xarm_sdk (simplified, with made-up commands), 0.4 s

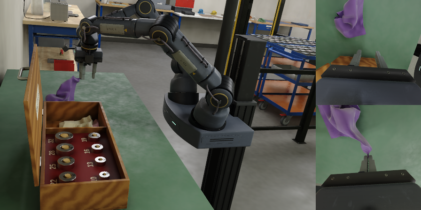R 559 -300 102, 0 0 -100, 27 -96 0, 2. L 559 -77 182, 0 -17 -99, -100 0 0, 43. Base. Camera 713 1295 616, -32 -88 -37, -95 29 12
right.set_servo_cartesian([558.7, -300.0, 102.1, -179.7, 0.2, 15.6])
right.set_gripper_position(19)
left.set_servo_cartesian([559.2, -77.4, 181.9, -179.8, -9.6, -90.2])
left.set_gripper_position(329)
base.move(0.0, 0.0, 0.0)

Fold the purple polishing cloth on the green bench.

right.set_servo_cartesian([558.5, -300.1, 102.1, -179.7, 0.2, 15.1])
right.set_gripper_position(23)
left.set_servo_cartesian([559.1, -77.5, 181.9, -179.9, -9.6, -88.2])
